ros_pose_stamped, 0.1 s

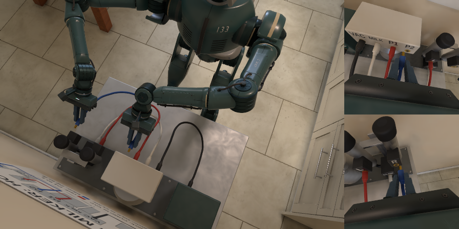R 588 -331 150, 67 1 -74, 1 -100 -1, 16. L 589 -78 202, 68 0 -73, 0 -100 0, 16. Base. Camera 706 130 1072, -30 -13 -94, -42 91 0
right_pose: {position: {x: 0.5876, y: -0.3314, z: 0.1498}, orientation: {x: -0.932, y: -0.004, z: -0.362, w: 0.005}}
right_gripper: {position: 0.0157}
left_pose: {position: {x: 0.5892, y: -0.0781, z: 0.2023}, orientation: {x: 0.931, y: -0.002, z: 0.366, w: 0.000}}
left_gripper: {position: 0.0156}
base: {forward: 0.0000, left: 0.0000, turn_left: 0.000}

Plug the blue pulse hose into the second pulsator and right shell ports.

right_pose: {position: {x: 0.5946, y: -0.3210, z: 0.1345}, orientation: {x: -0.931, y: -0.004, z: -0.365, w: 0.006}}
right_gripper: {position: 0.0003}
left_pose: {position: {x: 0.5962, y: -0.0889, z: 0.1877}, orientation: {x: 0.931, y: -0.004, z: 0.365, w: 0.006}}
left_gripper: {position: 0.0001}
